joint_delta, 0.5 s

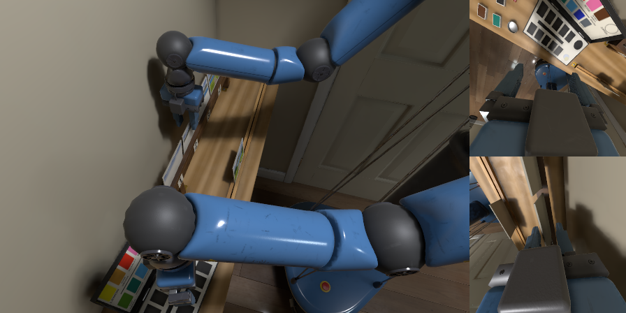R joints -1 31 73 0 -104 -69, 616 -208 196, 0 0 -100, 94 -35 0, 34. L joints -3 32 81 0 -114 3, 610 188 252, 0 0 -100, 0 -100 0, 94. Torso joints 845. Base. Camera 547 301 758, -8 -56 -82, -99 10 3

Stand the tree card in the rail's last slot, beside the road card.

R469393711473450521500 B500500500
